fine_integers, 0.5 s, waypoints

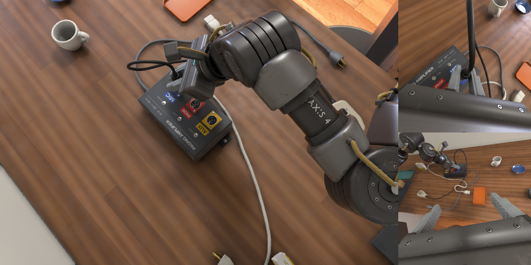R 409 -7 317, 34 72 -61, 90 -43 -1, 110. L 551 388 91, 64 -9 -77, -14 -99 0, 18. Camera 422 691 737, 10 -29 -95, -99 -9 -8
40941,-747,31700,-20798,-13013,-10188,11000,55074,38754,9081,29007,-2033,10562,1794

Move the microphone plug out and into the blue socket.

40925,-743,31713,-20796,-13012,-10192,11000,55103,38761,8155,29007,-2033,10581,0
